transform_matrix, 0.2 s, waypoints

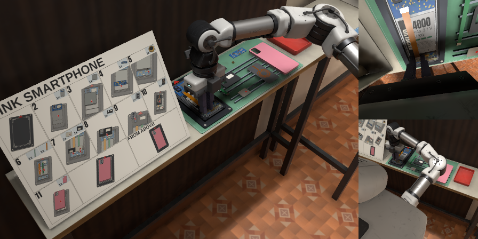R 654 285 29, -13 -1 -99, 10 -100 0, 13. Base. Camera 95 782 783, 55 -40 -74, -58 -81 1
matrix: 0.986 0.096 -0.135 0.654 0.095 -0.995 -0.014 0.285 -0.136 0.001 -0.991 0.029; gripper: 0.013
base: 0.000 0.000 0.000

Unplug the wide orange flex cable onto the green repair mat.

matrix: 0.985 0.096 -0.142 0.654 0.096 -0.995 -0.009 0.285 -0.142 -0.005 -0.990 0.029; gripper: 0.008
